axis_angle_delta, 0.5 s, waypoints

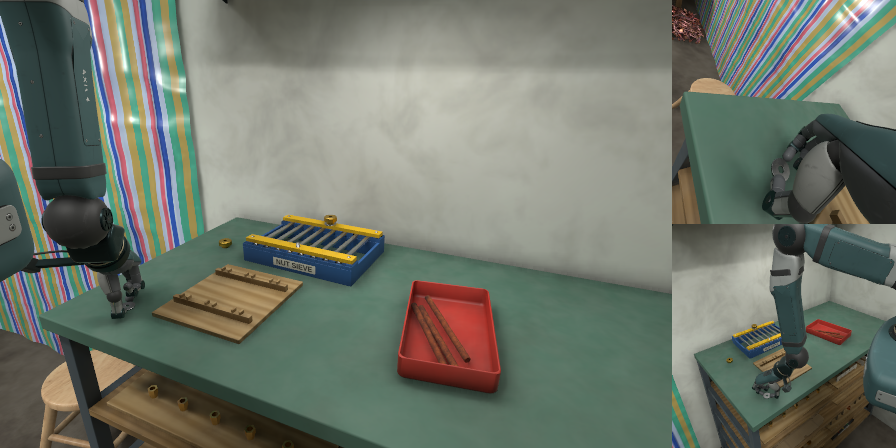R 474 87 -4, 1 -3 -100, 98 21 0, 13, tips 17 26 107, 18 64 108, 6 43 74. Base. Camera -112 -331 393, 93 8 -36, 9 -100 0

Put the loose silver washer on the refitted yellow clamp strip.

position: 0.0 0.0 1.1; rotation: -0.85 0.07 -0.51 0.2; gripper: 0.0; thumb: 0.0 0.3 -0.2; index: 0.1 -0.5 -0.2; middle: 0.0 0.0 -0.6
base: 0.0 0.0 0.0
